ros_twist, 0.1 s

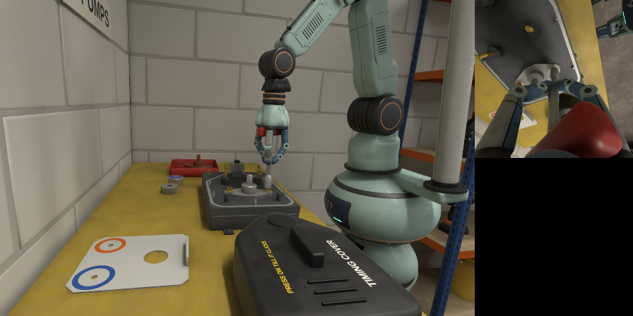R 328 59 1011, 0 0 -100, -59 81 0, 6, tips 0 -10 145, 10 6 145, -10 6 145. Base. Camera 547 748 1161, -18 -96 -21, -98 17 5

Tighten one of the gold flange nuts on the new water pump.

twist: {linear: {x: 0.000, y: 0.000, z: -0.009}, angular: {x: 0.00, y: 0.00, z: 0.00}}
gripper: {position: 0.003}
thumb: {thumb_x: 0.000, thumb_y: 0.000, thumb_z: 0.000}
index: {index_x: 0.000, index_y: 0.000, index_z: 0.000}
middle: {middle_x: 0.000, middle_y: 0.000, middle_z: 0.000}
cmd_vel: {linear: {x: 0.000, y: 0.000}, angular: {z: 0.00}}
